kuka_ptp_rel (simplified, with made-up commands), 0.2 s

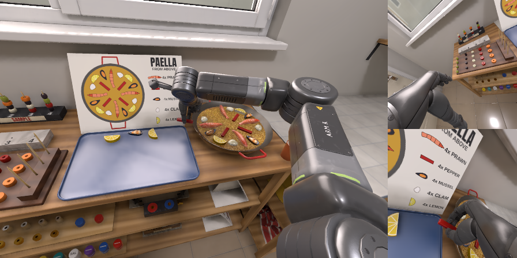R joints 112 60 -104 102 59 -88 93, 547 -386 90, 0 0 -100, 63 -78 0, 10, tips 15 33 124, 23 58 126, 6 59 125, -10 43 56, -22 42 51. L joints 75 76 -27 112 80 -97 28, 443 400 240, 0 0 -100, -100 0 0, 96, tips 15 12 123, 21 -106 124, 4 -106 125, -13 -107 122, -28 -104 102. Torso joints 191. Base. Head -39 34. Camera 137 -55 484, 56 -52 -64, -62 -78 9

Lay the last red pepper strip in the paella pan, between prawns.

R: PTP_REL {A1 1.57, A2 4.60, A3 -1.34, A4 -4.26, A5 -0.50, A6 1.11, A7 -2.60}
R: GRIP(0.0)
L: PTP_REL {A1 0.67, A2 -0.20, A3 0.18, A4 -0.11, A5 0.12, A6 -0.63, A7 -0.03}
SET_torso({t1 -2.5})
